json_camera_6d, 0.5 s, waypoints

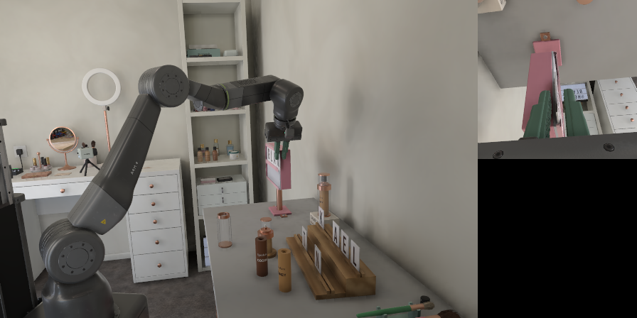R 140 -13 1162, -2 79 61, -99 7 -13, 14. Base. Camera 457, -5 -98 -19
{"arm": {"position": [0.140, -0.013, 1.162], "rotation": [0.147, 0.605, -0.783, -0.989, 0.071, -0.131], "gripper": 0.014}, "base": [0.000, 0.000, 0.000]}

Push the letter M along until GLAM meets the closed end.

{"arm": {"position": [0.124, -0.012, 1.165], "rotation": [0.155, 0.604, -0.782, -0.988, 0.074, -0.139], "gripper": 0.013}, "base": [0.000, -0.001, 0.000]}
